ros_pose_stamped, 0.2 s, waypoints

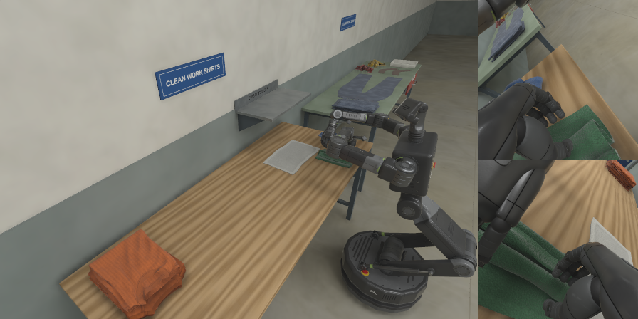R 545 -220 72, 0 -4 -100, 2 100 -4, 34, tips 15 22 124, 21 71 125, 4 71 125, -12 70 122, -27 72 109. L 395 -218 71, 0 -6 -100, 2 100 -6, 32, tips 15 -23 124, 21 -70 125, 4 -70 125, -13 -70 122, -27 -72 109. Base. Camera 27 1510 1045, 52 -67 -53, -81 -59 -5
right_pose: {position: {x: 0.5445, y: -0.2199, z: 0.0724}, orientation: {x: -0.010, y: -1.000, z: 0.021, w: 0.001}}
right_gripper: {position: 0.0341}
right_thumb: {thumb_x: 0.0153, thumb_y: 0.0218, thumb_z: 0.1243}
right_index: {index_x: 0.0211, index_y: 0.0705, index_z: 0.1254}
right_middle: {middle_x: 0.0040, middle_y: 0.0713, middle_z: 0.1251}
right_ring: {ring_x: -0.0124, ring_y: 0.0697, ring_z: 0.1218}
right_little: {little_x: -0.0272, little_y: 0.0717, little_z: 0.1092}
left_pose: {position: {x: 0.3949, y: -0.2181, z: 0.0712}, orientation: {x: 0.011, y: 1.000, z: -0.029, w: 0.001}}
left_gripper: {position: 0.0320}
left_thumb: {thumb_x: 0.0151, thumb_y: -0.0227, thumb_z: 0.1241}
left_index: {index_x: 0.0212, index_y: -0.0696, index_z: 0.1253}
left_middle: {middle_x: 0.0040, middle_y: -0.0699, middle_z: 0.1253}
left_ring: {ring_x: -0.0128, ring_y: -0.0698, ring_z: 0.1218}
left_little: {little_x: -0.0272, little_y: -0.0721, little_z: 0.1090}
base: {forward: 0.0000, left: 0.0000, turn_left: 0.000}

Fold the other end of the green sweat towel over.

right_pose: {position: {x: 0.5456, y: -0.2336, z: 0.0690}, orientation: {x: -0.010, y: -1.000, z: 0.007, w: 0.001}}
right_gripper: {position: 0.0300}
right_thumb: {thumb_x: 0.0153, thumb_y: 0.0258, thumb_z: 0.1243}
right_index: {index_x: 0.0211, index_y: 0.0685, index_z: 0.1254}
right_middle: {middle_x: 0.0040, middle_y: 0.0696, middle_z: 0.1250}
right_ring: {ring_x: -0.0124, ring_y: 0.0695, ring_z: 0.1218}
right_little: {little_x: -0.0270, little_y: 0.0715, little_z: 0.1092}
left_pose: {position: {x: 0.3960, y: -0.2320, z: 0.0680}, orientation: {x: 0.011, y: 1.000, z: -0.019, w: 0.001}}
left_gripper: {position: 0.0288}
left_thumb: {thumb_x: 0.0151, thumb_y: -0.0217, thumb_z: 0.1241}
left_index: {index_x: 0.0212, index_y: -0.0686, index_z: 0.1253}
left_middle: {middle_x: 0.0040, middle_y: -0.0689, middle_z: 0.1253}
left_ring: {ring_x: -0.0128, ring_y: -0.0705, ring_z: 0.1218}
left_little: {little_x: -0.0271, little_y: -0.0718, little_z: 0.1090}
base: {forward: 0.0000, left: 0.0001, turn_left: 0.000}
